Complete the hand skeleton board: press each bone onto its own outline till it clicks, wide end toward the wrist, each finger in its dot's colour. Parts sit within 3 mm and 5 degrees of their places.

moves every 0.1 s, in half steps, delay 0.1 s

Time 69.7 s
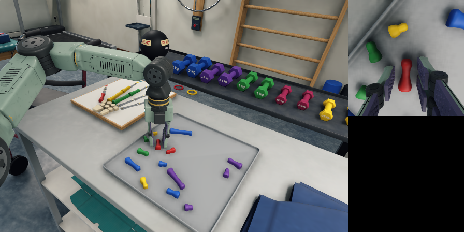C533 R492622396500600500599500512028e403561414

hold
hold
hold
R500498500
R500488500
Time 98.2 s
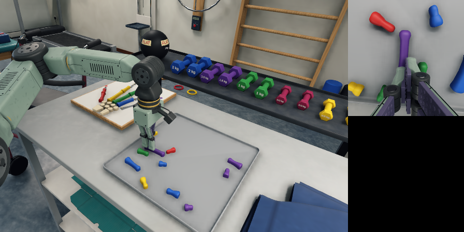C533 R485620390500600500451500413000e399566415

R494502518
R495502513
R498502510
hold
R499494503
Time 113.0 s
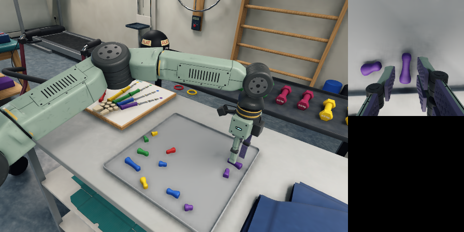C533 R553618376500600500564500577030e463556390

R500520500
R500510500
R500504500
hold
R500500500500500500470
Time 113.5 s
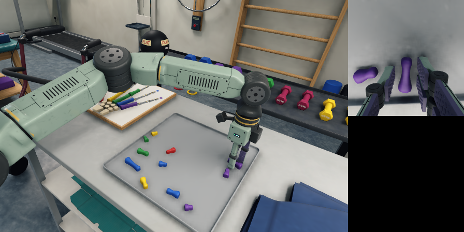C533 R553623376500600500564500577030e463558390

hold
hold
hold
hold
hold
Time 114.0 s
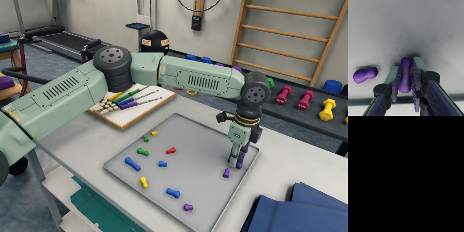C533 R553623376500600500564500577015e463558390

hold
hold
hold
R500490500
R500478500
R500464500
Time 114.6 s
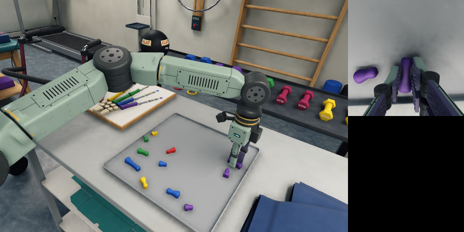C533 R553622376500600500564500577015e463558390

R500458500
R500464500
R500474500
R500486500
R500494500
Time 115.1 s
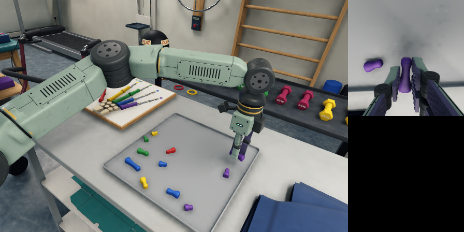C533 R553613376500600500564500577015e463554389

hold
hold
R493482509500512500500
R481466521500524500500
R459468543500538500500
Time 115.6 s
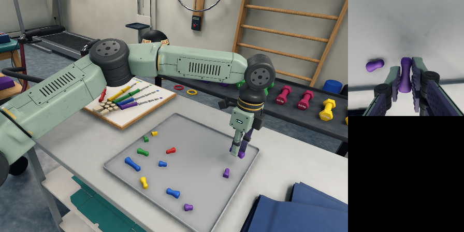C533 R552610378500600500568500573015e463554389

R440482564500548500500
R420492585500554500500
R409498594500554500500
R403500601499554503500
R405500600499554503500
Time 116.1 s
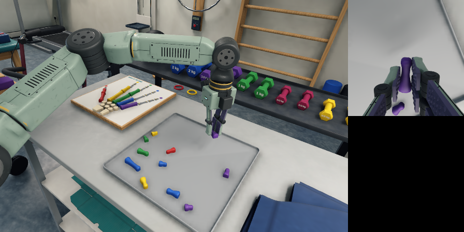C533 R533607397501600500593499538015e445551401

R403500601501554502500
R403500601500554500500
R404502602501554502500
R407502599501554502500
R404500602501556502500
